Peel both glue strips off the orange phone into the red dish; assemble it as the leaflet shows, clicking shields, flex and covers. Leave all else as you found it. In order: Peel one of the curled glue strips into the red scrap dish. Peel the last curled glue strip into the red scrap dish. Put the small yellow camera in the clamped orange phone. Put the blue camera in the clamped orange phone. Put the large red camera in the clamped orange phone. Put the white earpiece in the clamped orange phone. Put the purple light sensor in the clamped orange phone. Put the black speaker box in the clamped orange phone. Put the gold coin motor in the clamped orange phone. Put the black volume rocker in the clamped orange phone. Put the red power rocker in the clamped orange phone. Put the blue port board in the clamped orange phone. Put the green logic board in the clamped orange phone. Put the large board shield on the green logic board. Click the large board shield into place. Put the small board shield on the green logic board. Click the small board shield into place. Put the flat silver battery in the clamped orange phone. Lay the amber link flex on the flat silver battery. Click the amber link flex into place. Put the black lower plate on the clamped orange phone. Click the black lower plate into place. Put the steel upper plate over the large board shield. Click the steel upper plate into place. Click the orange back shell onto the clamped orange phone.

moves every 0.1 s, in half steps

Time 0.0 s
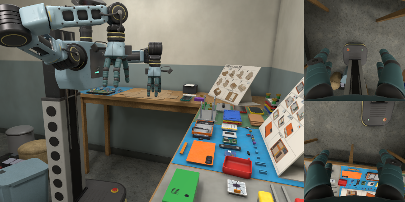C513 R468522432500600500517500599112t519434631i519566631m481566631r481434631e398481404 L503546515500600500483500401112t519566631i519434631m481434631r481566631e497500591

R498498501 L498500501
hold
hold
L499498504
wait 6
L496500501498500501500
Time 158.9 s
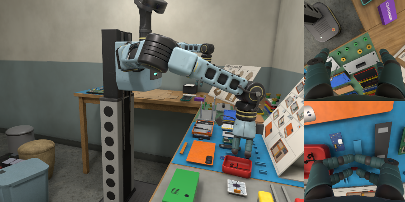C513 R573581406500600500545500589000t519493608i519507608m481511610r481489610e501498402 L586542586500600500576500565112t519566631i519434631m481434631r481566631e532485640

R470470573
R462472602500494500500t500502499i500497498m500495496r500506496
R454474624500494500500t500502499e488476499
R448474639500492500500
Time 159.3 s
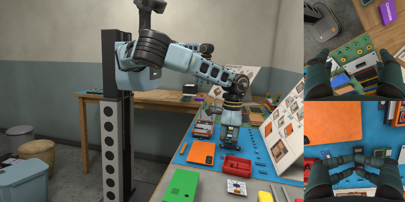C513 R568577420500600500543500590000t519494608i519507608m481511610r481489610e498496401 L586542586500600500576500565112t519566631i519434631m481434631r481566631e532485640

R443474648502492501500t500500501i500499500m500496498r500504498
R440476654502492501500i500500499
R440480654502492501500i500500499
R441484650502492501500t500500499i500499499m500496497
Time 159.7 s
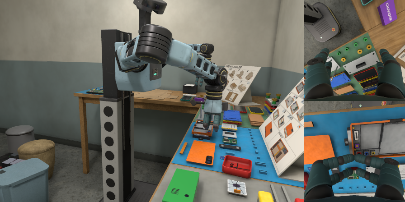C513 R559573443501600499539500592000t519493609i519507608m481511610r481489610e500493402 L586542586500600500576500565112t519566631i519434631m481434631r481566631e532486640

R442490644501492502500t500501499i500498499m500495497r500505497e557482528
R447496633m500495496r500506496e563484534
R453502620502494501500i500498499e566490539
R461506599502494501500i500499500m500496497r500504497e558494537
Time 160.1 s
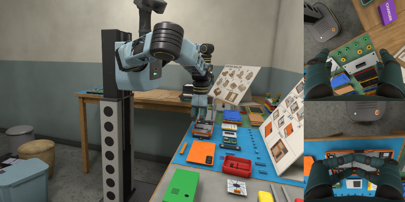C513 R550572467500600499536501593000t519493608i519507608m481511610r481489610e509490407 L586542586500600500576500565112t519566631i519434631m481434631r481566631e532485640

R467508582
R475510560
R483512541
R488510522i500499499
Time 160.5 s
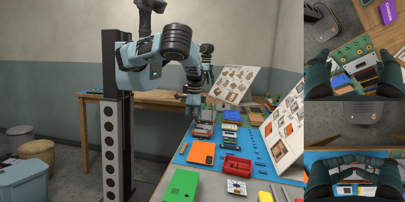C513 R546574477500600499534501594000t519493608i519507608m481511610r481489610e516490412 L586542586500600500576500565112t519566631i519434631m481434631r481566631e532485640

R493506511
hold
hold
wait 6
R499504498502498501500
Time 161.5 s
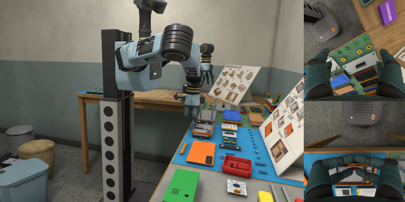C513 R546574478500600500534500594000t519493608i519507608m481511610r481489610e517491413 L586542586500600500576500565112t519566631i519434631m481434631r481566631e532485640

R497510497
R497514497
R497516497
hold
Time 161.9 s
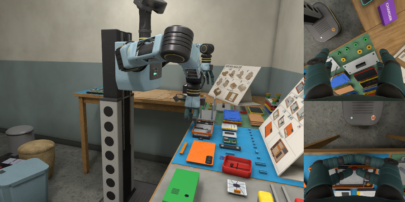C513 R546576477500600501533500594000t519493608i519507608m481511610r481489610e517492412 L586542586500600500576500565112t519566631i519434631m481434631r481566631e532485640

R498506499t500499500
Rt500498500i500501500m500498498r500502498
Rt500495501i500505501m500501499r500499499
Rt500493501i500507501m500504499r500497499
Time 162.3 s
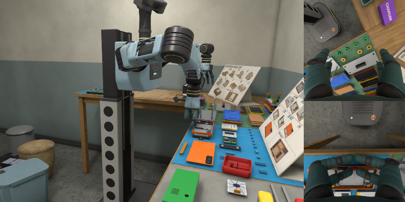C513 R546577477500600500533500594004t519490609i519510609m481511609r481489609e517492412 L586542586500600500576500565112t519566631i519434631m481434631r481566631e532485640

Ri500506501r500496500
Rr500497500
hold
R498496499
R498492499
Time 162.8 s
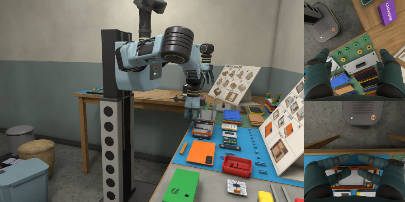C513 R546577477500600501533500594013t519485609i519514609m481515609r481485609e517492412 L586542586500600500576500565112t519566631i519434631m481434631r481566631e532485640

R498486499
R498482499
R498480499
R498482499
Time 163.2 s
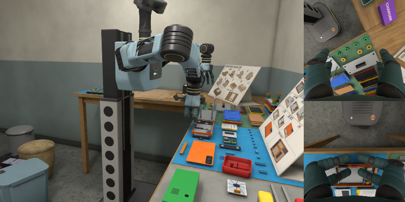C513 R546574477500600501533500594013t519485609i519514609m481515609r481485609e517491412 L586542586500600500576500565112t519566631i519434631m481434631r481566631e532485640

hold
hold
hold
hold
R500494485500496500500t500501499i500498499m500498499r500502499
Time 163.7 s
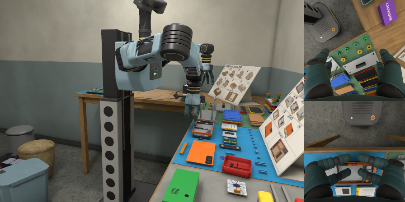C513 R546573477500600501533500594013t519485609i519514609m481515609r481485609e516491412 L586542586500600500576500565112t519566631i519434631m481434631r481566631e532485640

R502488471499488498500t500503498i500495497m500496498r500504498
R506490446499470496500t500501499i500498499m500499499r500501499
R512494425500452494500t500502499i500497498m500497498r500503498
R517500399498432493500t500500501i500500501m500500501r500500501e423502454
